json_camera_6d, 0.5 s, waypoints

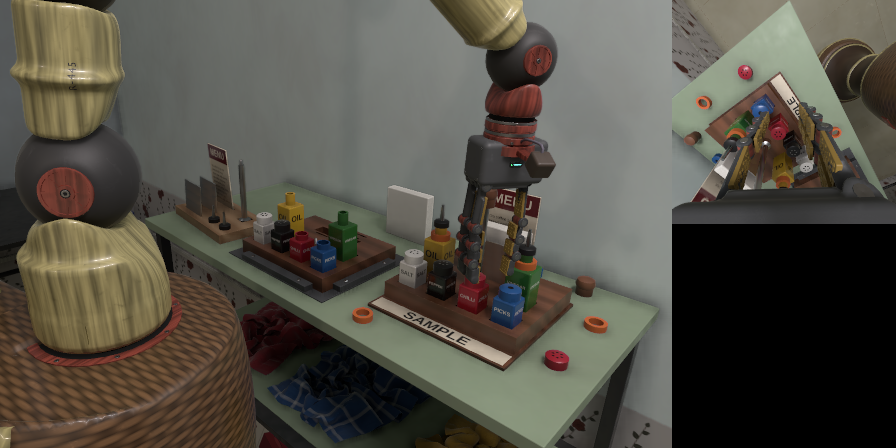R 218 54 731, -3 93 38, -97 6 -23, 48. Base. Camera 460, 1 -93 -37
{"arm": {"position": [0.218, 0.054, 0.731], "rotation": [0.232, 0.372, -0.899, -0.972, 0.062, -0.226], "gripper": 0.048}, "base": [0.000, 0.000, 0.000]}

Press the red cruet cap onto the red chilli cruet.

{"arm": {"position": [0.307, 0.123, 0.715], "rotation": [0.501, 0.328, -0.801, -0.865, 0.168, -0.472], "gripper": 0.048}, "base": [0.000, 0.000, 0.000]}
